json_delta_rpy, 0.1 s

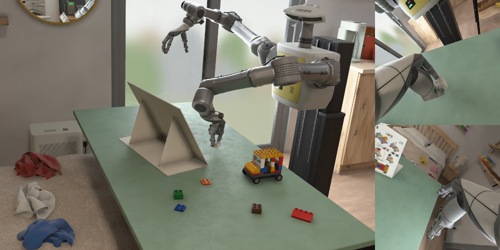R 510 -443 329, 0 0 -100, 100 0 0, 104, tips 9 -10 133, 25 112 135, 6 113 135, -11 113 131. L 546 156 50, 0 0 -100, 83 55 0, 14, tips 15 -30 134, 16 -71 135, 7 -49 68, -11 -46 60. Base. Camera 1351 1678 749, -38 -86 -34, -92 38 6

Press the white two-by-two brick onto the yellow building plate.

{"left": {"position": {"x": 0.5, "y": 1.3, "z": 9.9}, "grip": 0.00}}
